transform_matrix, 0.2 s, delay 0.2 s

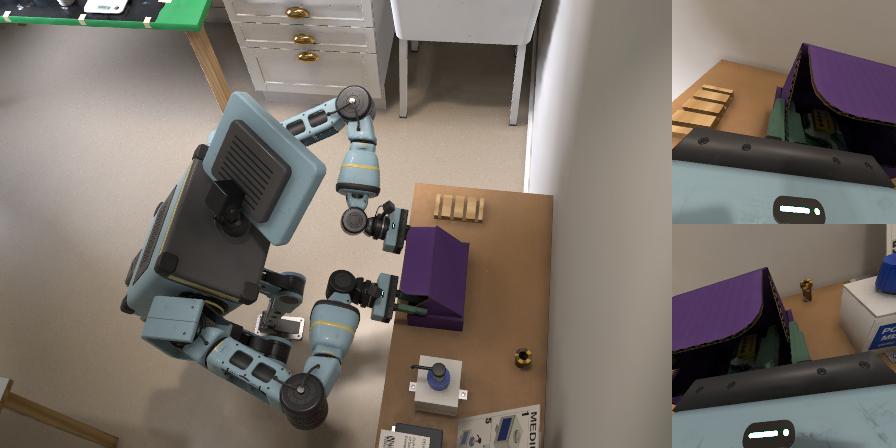R 613 -74 113, 97 0 -24, 0 -100 -2, 16. L 612 118 112, 97 1 -24, 1 -100 -1, 2. Base. Camera 703 -642 1615, -20 45 -87, 97 19 -13
right matrix: 0.245 -0.005 0.970 0.613 -0.023 -1.000 0.001 -0.074 0.969 -0.023 -0.245 0.113; gripper: 0.016
left matrix: 0.239 0.009 0.971 0.612 -0.008 -1.000 0.012 0.118 0.971 -0.010 -0.239 0.112; gripper: 0.002
base: 0.000 0.000 0.000

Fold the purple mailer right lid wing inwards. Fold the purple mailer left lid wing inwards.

right matrix: 0.291 0.037 0.956 0.582 0.012 -0.999 0.035 -0.080 0.957 0.001 -0.291 0.124
left matrix: 0.251 0.009 0.968 0.612 -0.010 -1.000 0.012 0.118 0.968 -0.012 -0.251 0.110; gripper: 0.001
